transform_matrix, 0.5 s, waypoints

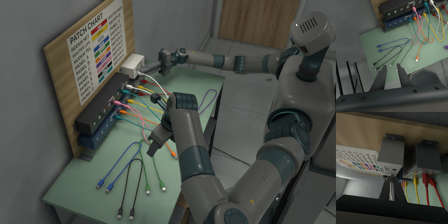R 750 -194 151, 51 86 0, 0 0 -100, 12. L 472 336 259, 36 -10 -93, -26 -96 0, 36. Base. Camera 210 978 1054, 24 -70 -67, -94 -34 2
right matrix: 0.861 0.001 0.508 0.750 -0.508 0.001 0.861 -0.194 0.000 -1.000 0.001 0.151; gripper: 0.012
left matrix: 0.897 -0.263 0.355 0.472 -0.243 -0.965 -0.102 0.336 0.370 0.005 -0.929 0.259; gripper: 0.036
base: 0.000 0.000 0.000

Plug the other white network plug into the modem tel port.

right matrix: 0.850 -0.001 0.527 0.762 -0.527 0.000 0.850 -0.195 -0.001 -1.000 -0.001 0.151; gripper: 0.000
left matrix: 0.897 -0.263 0.354 0.472 -0.243 -0.965 -0.102 0.336 0.368 0.005 -0.930 0.259
